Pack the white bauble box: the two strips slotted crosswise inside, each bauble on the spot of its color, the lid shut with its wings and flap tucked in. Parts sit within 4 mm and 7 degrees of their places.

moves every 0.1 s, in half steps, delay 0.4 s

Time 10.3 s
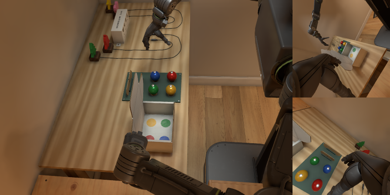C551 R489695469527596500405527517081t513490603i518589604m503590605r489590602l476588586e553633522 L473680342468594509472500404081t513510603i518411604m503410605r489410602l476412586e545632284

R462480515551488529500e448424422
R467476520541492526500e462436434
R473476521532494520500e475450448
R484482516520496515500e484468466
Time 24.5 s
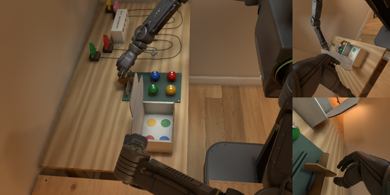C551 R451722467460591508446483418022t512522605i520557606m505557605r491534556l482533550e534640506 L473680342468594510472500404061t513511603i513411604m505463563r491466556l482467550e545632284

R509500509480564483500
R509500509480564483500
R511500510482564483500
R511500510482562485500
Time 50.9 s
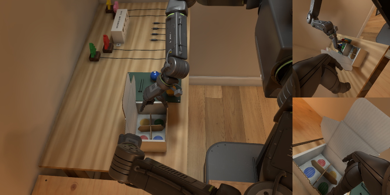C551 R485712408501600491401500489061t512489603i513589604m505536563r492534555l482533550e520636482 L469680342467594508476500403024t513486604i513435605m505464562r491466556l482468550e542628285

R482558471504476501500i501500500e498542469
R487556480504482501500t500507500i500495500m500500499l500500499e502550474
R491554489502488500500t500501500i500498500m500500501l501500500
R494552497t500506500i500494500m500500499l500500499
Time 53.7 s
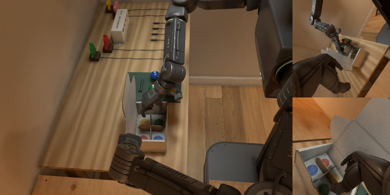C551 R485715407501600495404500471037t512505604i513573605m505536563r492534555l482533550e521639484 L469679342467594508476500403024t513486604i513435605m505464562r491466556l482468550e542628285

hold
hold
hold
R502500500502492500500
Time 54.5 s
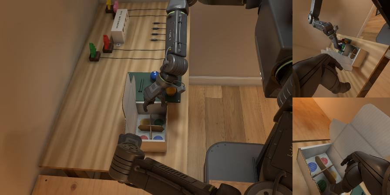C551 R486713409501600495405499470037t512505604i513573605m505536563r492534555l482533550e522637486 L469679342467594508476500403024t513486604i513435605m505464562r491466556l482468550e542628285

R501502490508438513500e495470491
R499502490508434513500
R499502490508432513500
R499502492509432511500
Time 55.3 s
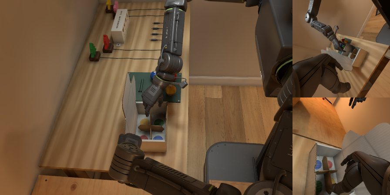C551 R485714406492600501434495425037t512505604i513573605m505536563r492534555l482533550e521629484 L469679342467594508476500403024t513486604i513435605m505464562r491466556l482468550e542628285

R499502492508432513500
R497506492507432511500e493466420
R497514490507434509500e492496436
R493532491505438505500e490534454
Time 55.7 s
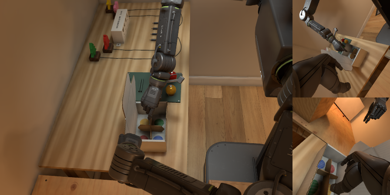C551 R484714404485599501467496406037t512505604i513573605m505536563r492534555l482533550e518620475 L469680342467594508476500403024t513486604i513435605m505464562r491466556l482468550e542628285

R489548492506444501500e489558460
R488558496504456497500e490574470
R488560496503466496500e491582475
R494558497501480496500e496578485 Le496502501
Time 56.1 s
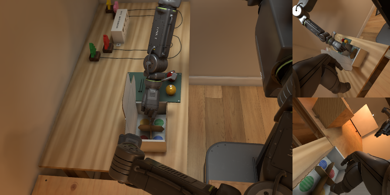C551 R483716402479598497504498400037t512505604i513573605m505536563r492534555l482533550e517617464 L469680342467594508476500403024t513486604i513435605m505464562r491466556l482468550e542628285

R498554500e498568488
R500542500500500500500e501546492
R502528502500508502500e500532500
R500514500500514502500
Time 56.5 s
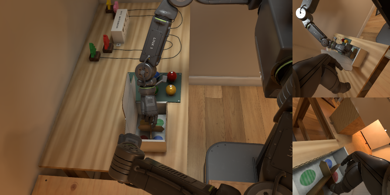C551 R481726401482598494530500405037t512505604i513573605m505536563r492534555l482533550e516629460 L469680342467594508476500403024t513486604i513435605m505464562r491466556l482468550e542629285

R502506502500516500500
R502500502500518500500
R502498502500518500500
R502498500500516502500
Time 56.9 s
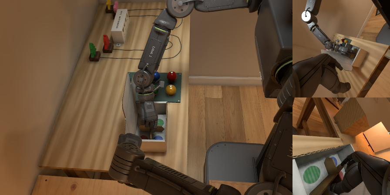C551 R480732401482598495529500404037t512505604i513573605m505536563r492534555l482533550e516634460 L469679342467594508476500403024t513486604i513435605m505464562r491466556l482468550e542629285

R502498500500514500500
R502498500500504500500
R502496502500496500500
R504486503500488500500
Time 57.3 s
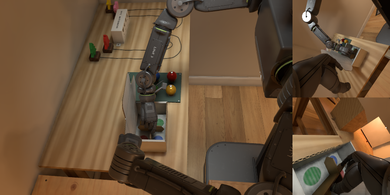C551 R480732401482598497519500402037t512505604i513573605m505536563r492534555l482533550e516634461 L469680342467594508476500403024t513486604i513435605m505464562r491466556l482468550e542629285

R504474503500488500500
R506456503500494502500
R509442507500504502500
R516436514499522506500
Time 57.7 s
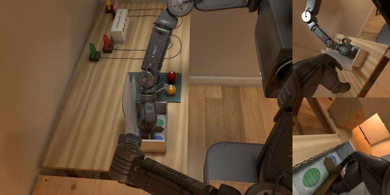C551 R480732401482598497517500402037t512505604i513573605m505536563r492534555l482533550e516633461 L469680342467594508476500403024t513486604i513435605m505464562r491466556l482468550e542629285

R521436525499538508500
R524440531499548510500
R524444533499552510500
R520454529501544510500
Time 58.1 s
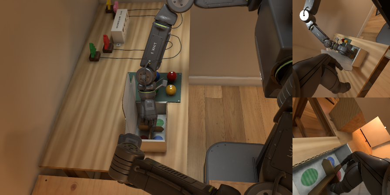C551 R481725401481598497520500402037t512505604i513573605m505536563r492534555l482533550e516626463 L469680342467594508476500403024t513486604i513435605m505464562r491466556l482468550e542629285

R517466522501534508500
R510480513501520504500
R505490507500510502500
hold
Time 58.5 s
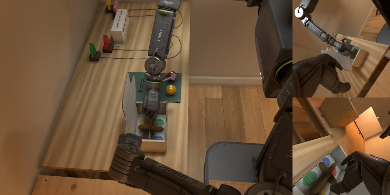C551 R484716406475597502494500400037t512505604i513573605m505536563r492534555l482533550e518616472 L469679342467594508476500403024t513486604i513435605m505464562r491466556l482468550e542629285

hold
hold
R507500519500504502500t500502500i500497500
R513500538501508506500t500508500i500492500
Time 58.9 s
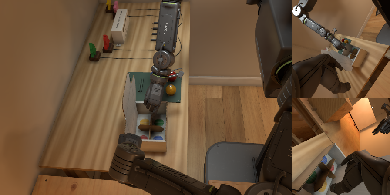C551 R485713408473596505482500402037t512505604i513573605m505536563r492534555l482533550e519614473 L469680342467594508476500403024t513486604i513435605m505464562r491466556l482468550e542629285

R521500569502516512500t500512500i500488500
R525500596502522516500t500511500i500488500
R537502614502526518500t500510500i500490500e548534626
R546504621502528518500t500507500i500495500e566554642
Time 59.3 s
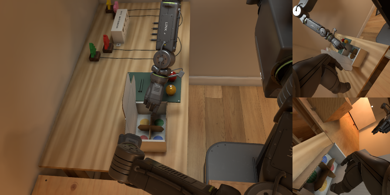C551 R486713410472596506481500402033t512507605i513570605m505536563r492534555l482533550e520614476 L469680342467594508476500403024t513486604i513435605m505464562r491466556l482468550e542629285

R558508621504526517500t500503500i500496500e587572651
R567514618504526517500t500499500e607590650
R570520610504522515500t501505499i501492499m500500499e623600634
R567530600502520514500t500502500i500499500e630600612
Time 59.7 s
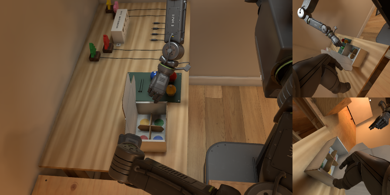C551 R491713428464592511466498406014t512521605i513558605m505536563r492534555l482533550e527619494 L469679342467594508476500403024t513486604i513435605m505464562r491466556l482468550e542629285

R551544573503514510500e603592572
R530558544e564578535
R513560520502504502500m500500501e529562508
R505554507e507544495
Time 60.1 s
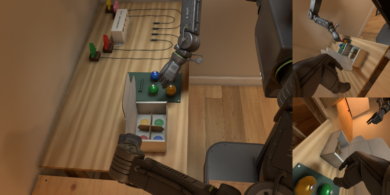C551 R500716444459589517456497410009t513523604i513553605m505536562r492534555l482533550e545634517 L469679342467594508476500403024t513486604i513435605m505464562r491466556l482468550e542629285

R502536500e499526494
Re499514496
hold
hold
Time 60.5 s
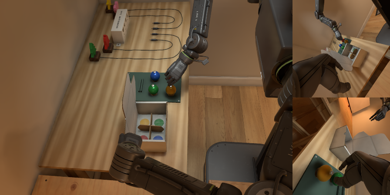C551 R504725449457588519453497412011t513523605i513555605m505536563r492534555l482533550e553645521 L469679342467594508476500403024t513486604i513435605m505464562r491466556l482468550e542629285

hold
hold
hold
hold
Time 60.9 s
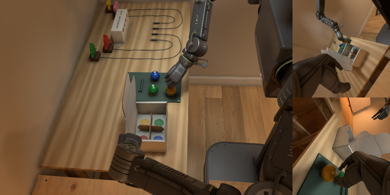C551 R504727449457588519453497412011t513523605i513555605m505537563r492534555l482533550e553646520 L469679342467594508476500403024t513486604i513435605m505464562r491466556l482468550e542629285

hold
R500498500
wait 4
R502504502t500506500i500495500
R502508502
Ri500494500
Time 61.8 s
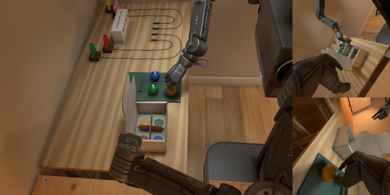C551 R504727449457588519453497412011t513523605i513555605m505537563r492534555l482533550e553646520 L469679342467594508476500403024t513486604i513435605m505464562r491466556l482468550e542629285

Rt500505500i501494500
Rt500505500i501494500
R502500500t500503499i500496499m500500499
Rt501506498i501493497m500500498r500500498l500500499
Rm500500497l501500498
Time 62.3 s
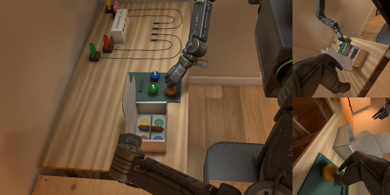C551 R504728449457588519453497412003t513528605i513550606m505537563r492534555l482533550e553647520 L469679342467594508476500403024t513486604i513435605m505464562r491466556l482468550e542629285

Rt501509497i501491497r500500498
Rt501508498m500500497r500500498l501500498
Rr500500498l500500498
R502498500
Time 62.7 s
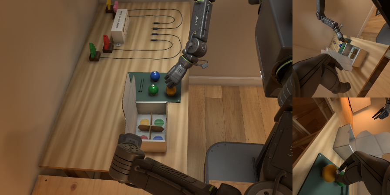C551 R504728449457588519453497412001t513529605i513549606m505537561r492534554l482533549e553647520 L469679342467594508476500403024t513486604i513435605m505464562r491466556l482468550e542629285

R502484500m500500497r500500498
R502462500
R498430498r499501498l500501499
R491406493e493436507
R464404471
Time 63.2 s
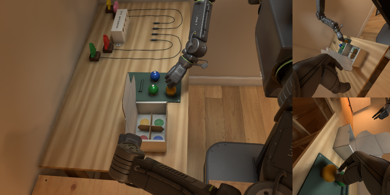C551 R504728449457588519453497412001t513529605i513549606m505537558r492534552l482533546e553647520 L469679342467594508476500403024t513486604i513435605m505464562r491466556l482468550e542629285

R436416449
R411436427
R401452414
R406466401e400474402
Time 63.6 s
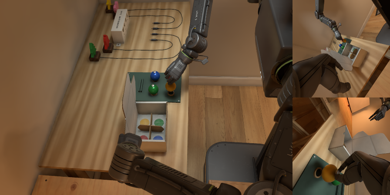C551 R503717449457588519453496412001t513529605i513549606m505537556r491535550l482534545e552639521 L469679342467594508476500403024t513486604i513435605m505464562r491466556l482468550e542629285

R418476388e407482397
R433488382e414496388
R445498382e428508391
R459508402e444516404
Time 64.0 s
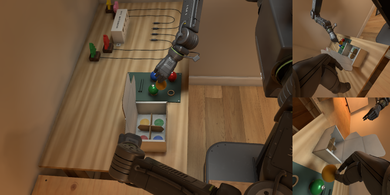C551 R487707436457588520453497412001t513529605i513549606m505537556r491535550l482534545e538632510 L469680342467594508476500403024t513486604i513435605m505464562r491466556l482468550e542629285

R470514423
R484512455
R493508479
hold
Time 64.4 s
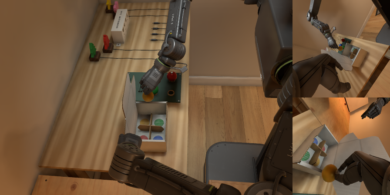C551 R477706419457588520453497412001t513529605i513549606m505537556r491535550l482534545e525632493 L469680342467594508476500403024t513486604i513435605m505464562r491466556l482468550e542629285

R502500500
hold
hold
hold
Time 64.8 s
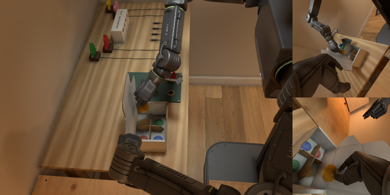C551 R474707411457588520453497412001t513529605i513549606m505537556r491535550l482534545e522634487 L469680342467594508476500403024t513486604i513435605m505464562r491466556l482468550e542629285

hold
hold
R503500504
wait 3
R500514502498500498500
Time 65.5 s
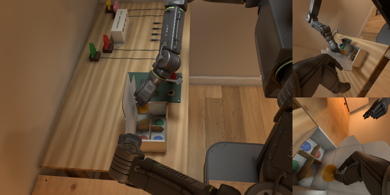C551 R474708411457588519453496412001t513529605i513549606m505537556r491535550l482534545e522634488 L469680342467594508476500403024t513486604i513435605m505464562r491466556l482468550e542629285

R496530503
R496550503498500498500
R496564503498500498500
R500572502
R502574502e502552484
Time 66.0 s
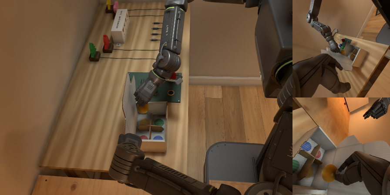C551 R474709412458588519453496412001t513529605i513549606m505537556r491535550l482534545e522635487 L469679342467594508476500403024t513486604i513435605m505464562r491466556l482468550e542629285

R504568501
R504556501
R504542501
R502526502
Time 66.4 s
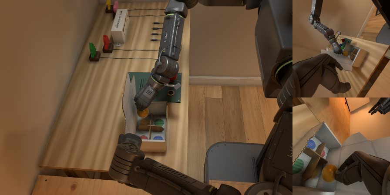C551 R473720412459589518453497412001t513529605i513549606m505537556r491535550l482534545e523643486 L469680342467594508476500403024t513486604i513435605m505464562r491466556l482468550e542629285

R502514502
hold
hold
hold
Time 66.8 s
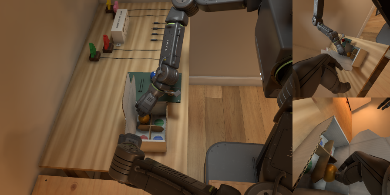C551 R473728412459589518453497412001t513529605i513549606m505537556r491535550l482534545e523649484 L469680342467594508476500403024t513486604i513435605m505464562r491466556l482468550e542629285

Rt501506498i501494498
Rt500502500i500498500
Rt500499500i500501500
Rt500499500i500501500
Rt500498500i500502500
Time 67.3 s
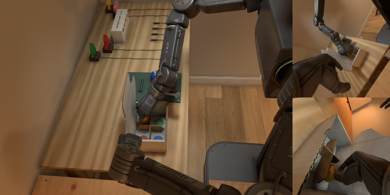C551 R473729412459589518453496412001t513529605i513549606m505537556r491535550l482534545e523650484 L469680342467594508476500403024t513486604i513435605m505464562r491466556l482468550e542629285

Rt500498500i500502500
Rt500495500i499506500m500500501r500500501l500500501
Rm500499503r500499502l500499502
Rm500500504r500499504l500499503
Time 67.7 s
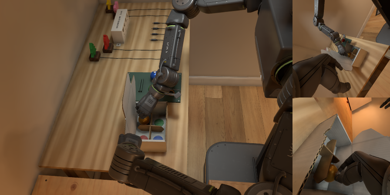C551 R473729412459589518453496412004t513527605i513551606m505537556r491535550l482534545e523650484 L469680342467594508476500403024t513486604i513435605m505464562r491466556l482468550e542629285

Ri500501499m500500504r500499504l501499503
Rm500501503r500500503
Rm500500502
Rm500500502r500500501l500500501
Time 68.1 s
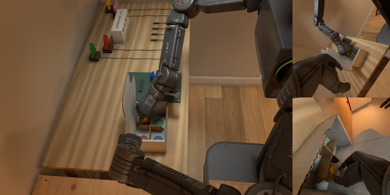C551 R473729412459589518453496412011t512522605i512556606m505536559r491534552l482533548e523650484 L469680342467594508476500403024t513486604i513435605m505464562r491466556l482468550e542629285

R504484501r500500501
R506466501
R518438500
R533420507498502498500
R554422536493504489500e515436556
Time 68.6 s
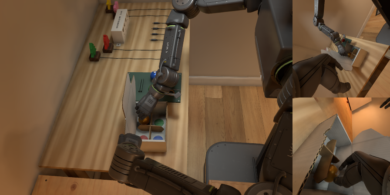C551 R473728412459589518453496412011t512522605i513556605m506536562r491534555l482533550e523650484 L469680342467594508476500403024t513486604i513435605m505464562r491466556l482468550e542629285

R567438570489506480500
R569460602483506474500
R560478621482508469500
R539494632482508469500
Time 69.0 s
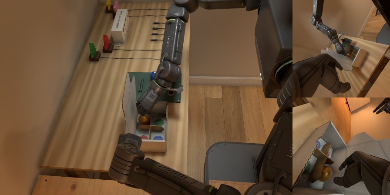C551 R478717414461590517452496412011t512522605i513556605m506536562r491534555l482533550e524642489 L469680342467594508476500403024t513486604i513435605m505464562r491466556l482468550e542629285

R518504636482508469500e557436570 Le496500503
R498516633484508472500e533430537
R483526623485508476500
R476542592
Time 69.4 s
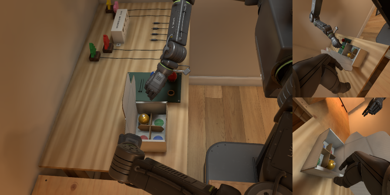C551 R487714430474596511449496414011t512522605i513556605m506536562r491534555l482533550e533635505 L469679342467594508476500403024t513486604i513435605m505464562r491466556l482468550e542629285

R472554557495504491500
R480558526
R489552509
R498534502
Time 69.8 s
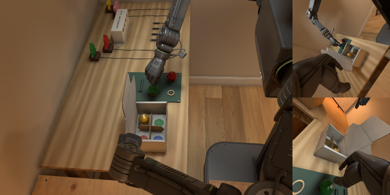C551 R486719450488599502445495417011t512522605i513556605m506536562r491534555l482533550e538625510 L469679342467594508476500403024t513486604i513435605m505464562r491466556l482468550e542629285

hold
hold
hold
R502500502
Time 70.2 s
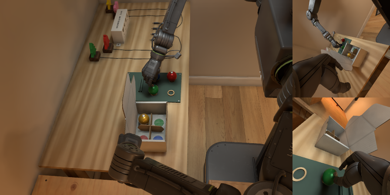C551 R483726451490599502444496417011t512522605i513556605m506536562r491534555l482533550e535629507 L469680342467594508476500403024t513486604i513435605m505464562r491466556l482468550e542629285

hold
R502502500t500507499i500496500
R502506500500500502500
R502508500i500496500
Rt500504500i500496500
Rt500503500i500496500
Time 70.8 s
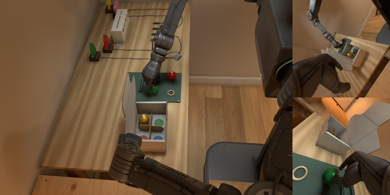C551 R483727452490599502444496417011t512522605i513556605m506536562r491534555l482533550e535630508 L469679342467594508476500403024t513486604i513435605m505464562r491466556l482468550e542629285

Rt500499500i500495500
Rt500502499i500497499
Rt501506498i501494498m500500498r500500498l500500498
Rt501507498i501495498m500500497l501500498
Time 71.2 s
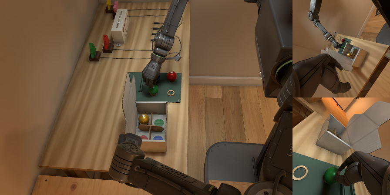C551 R483728452489599502444496417003t512528605i513551605m506537562r491534555l482533550e536632508 L469679342467594508476500403024t513486604i513435605m505464562r491466556l482468550e542629285

Ri501494498r500500497
R502498500m500500497l501501498
R502486500m500500497r500500498l500500498
R504470499r500500498l500500498
R512442498
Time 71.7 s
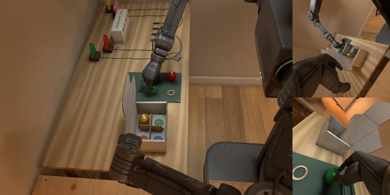C551 R483728452489599502444496417002t512529604i513550605m506537560r491534553l482533548e536632508 L469679342467594508476500403024t513486604i513435605m505464562r491466556l482468550e542629285

R519418493m500500498r500501498l500501499
R526408469
R530410443
R532426412e499494496
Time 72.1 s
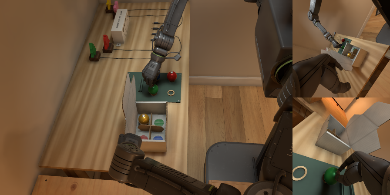C551 R484724451489599502444496417002t513529604i513550605m506537557r492534551l482533546e536629509 L469680342467594508476500403024t513486604i513435605m505464562r491466556l482468550e542629285

R529442393e487522490
R520462380500500498500
R509476376
R500492377
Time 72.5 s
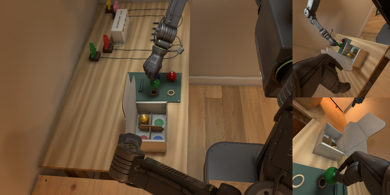C551 R487712446488599503444496417002t513529604i513550605m506537556r492535550l482534545e538620510 L469679342467594508476500403024t513486604i513435605m505464562r491466556l482468550e542629285

R495502384
R495508404
R496512429
R498510457
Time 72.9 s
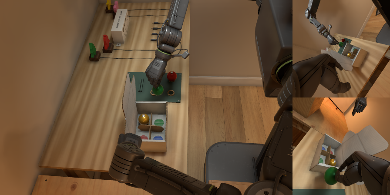C551 R489706427490599503444497417002t513529604i513550605m506537556r492535550l482534545e532626503 L469679342467594508476500403024t513486604i513435605m505464562r491466556l482468550e542628285

hold
hold
hold
hold
